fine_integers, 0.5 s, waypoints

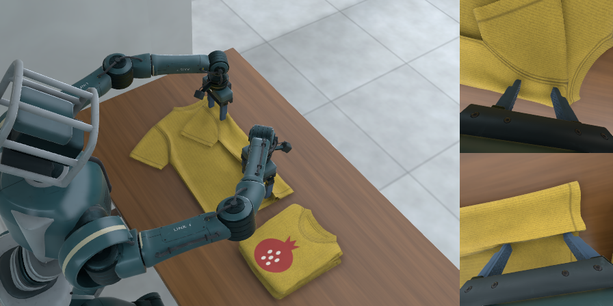R 570 -119 822, 0 0 -100, 0 -100 0, 100. L 633 191 824, 0 0 -100, 0 100 0, 59. Base. Camera -72 -831 2132, 38 50 -78, 83 -56 4
57037,-11866,82220,31414,8,-11,10018,63310,19088,82432,-53,31391,-78,5893,0,0,0

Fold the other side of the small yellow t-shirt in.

54539,-11976,85220,31374,69,96,8503,61508,19109,85932,-225,31356,-81,5709,-7,15,0
